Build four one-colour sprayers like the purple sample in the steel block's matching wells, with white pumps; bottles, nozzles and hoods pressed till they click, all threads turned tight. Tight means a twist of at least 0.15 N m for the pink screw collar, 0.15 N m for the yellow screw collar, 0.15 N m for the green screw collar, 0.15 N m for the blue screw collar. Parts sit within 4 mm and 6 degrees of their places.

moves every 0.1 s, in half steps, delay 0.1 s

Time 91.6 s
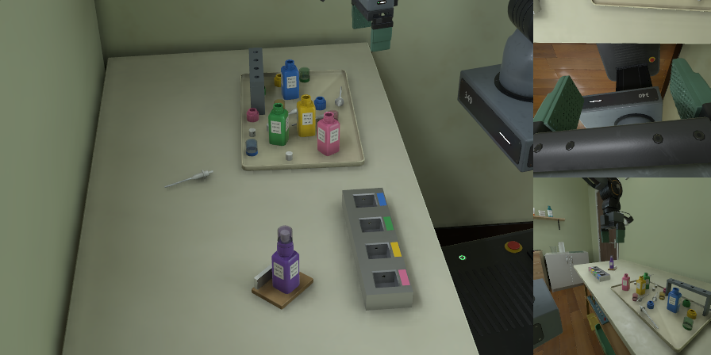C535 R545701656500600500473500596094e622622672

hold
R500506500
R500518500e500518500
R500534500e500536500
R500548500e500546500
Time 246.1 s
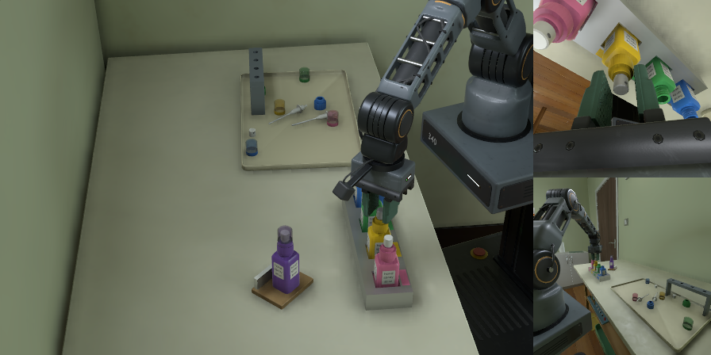C535 R541737560500600500418500557026e586659625

R494452552501526498500
R489466584501536496500
R486478602501540496500
R485484608501542496500
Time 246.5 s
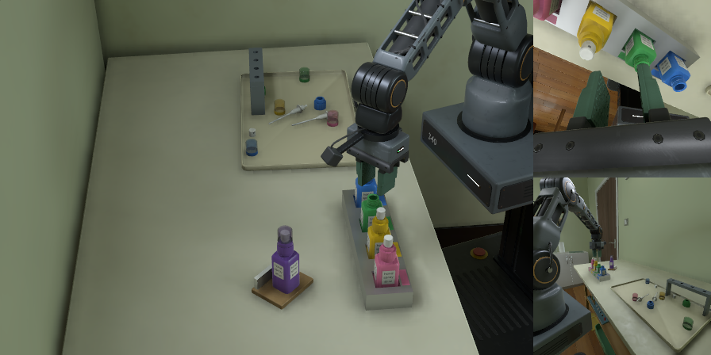C535 R539729573502600500431501572035e589653633

R487490608501544496500
R486496610501544496500
R486498610502544494500
R484500610502544494500
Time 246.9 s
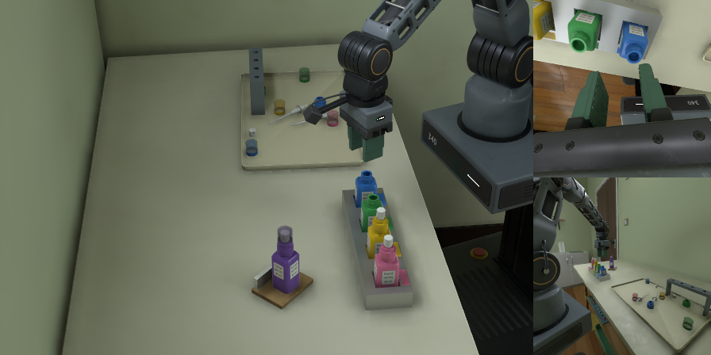C535 R537727596505600499457503590035e593646646

R485504608501542496500
R487506608501542496500
R487508608501544496500
R484510610504544495500
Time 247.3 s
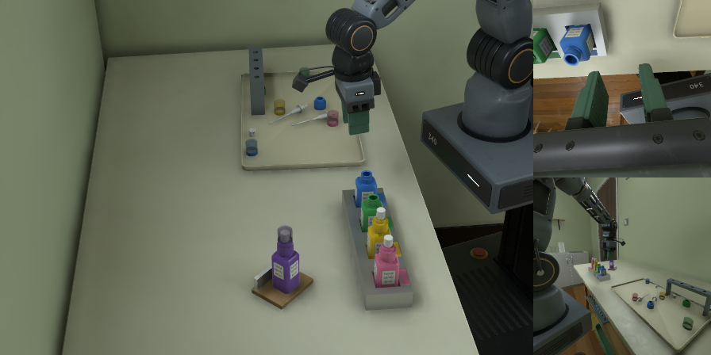C535 R534728619507600496487504599035e597643656

R484512610504542495500
R485514608501542496500
R487518608501544496500
R487520608503544497500
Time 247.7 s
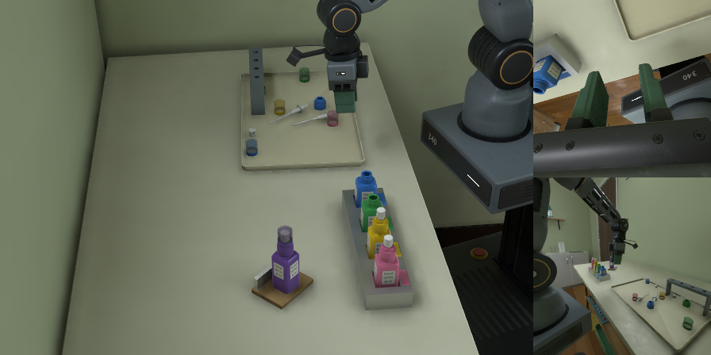C535 R532730641510599494518504598035e600642662

R485524608503542497500
R487528606501542496500
R488536604501544496500
R487544598504544495500
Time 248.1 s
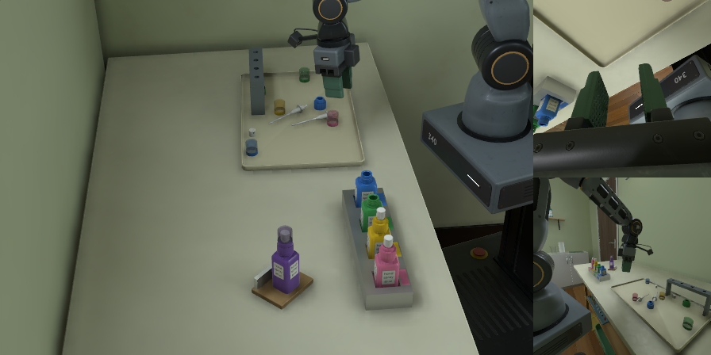C535 R530736664510599491548503588035e598642666

R490562580504542495500
R495576557501538496500
R500574529501526498500
R504560507502514501500
